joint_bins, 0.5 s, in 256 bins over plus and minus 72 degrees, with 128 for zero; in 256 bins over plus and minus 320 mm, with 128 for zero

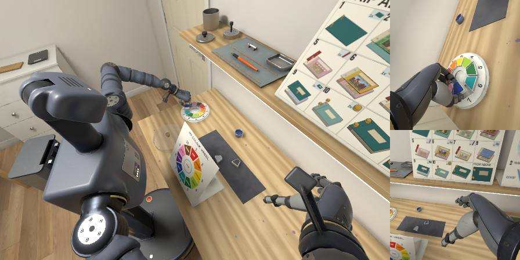R joints 87 55 -36 91 -83 93 -138, 526 -256 526, -8 57 -82, 99 15 0, 96, tips 15 -12 123, 21 106 124, 4 106 125, -13 107 122, -28 104 102. L joints 88 104 -121 99 -72 21 130, 374 563 60, 9 18 -98, -91 41 -1, 18, tips 15 -24 124, 15 -69 125, 7 -45 63, -10 -43 56, -22 -42 51. Torso joints 709. Camera 331 -354 915, 5 63 -78, 98 -20 -10

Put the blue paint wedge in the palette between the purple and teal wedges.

128 128 128 128 128 128 128 255 128 128 128 128 128 128 128 128 128 128 128 128 128 128 128 128 127 125 126 131 125 125 8 128 128 128 128 128 128 128 128 128 128 128 128 128 128 128 128
